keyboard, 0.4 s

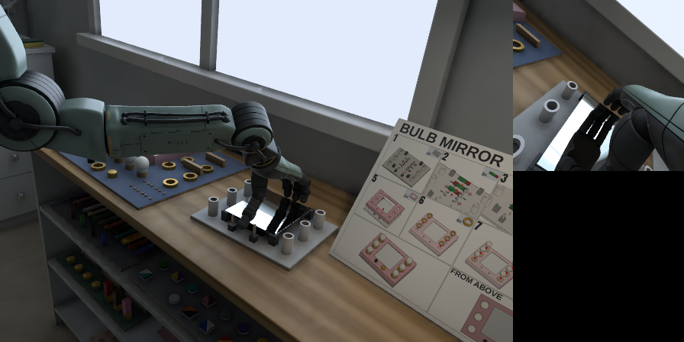R 69 469 798, 0 100 2, 61 -2 80, 115, tips 19 -34 135, 27 143 137, 5 144 137, -16 144 134. Base. Camera 498, 4 43 90, 100 -9 0

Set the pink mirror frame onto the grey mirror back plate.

> a4 r34 w4 thumb 0 14 7 index 0 -12 9 middle 0 -14 9 ring 0 -15 10
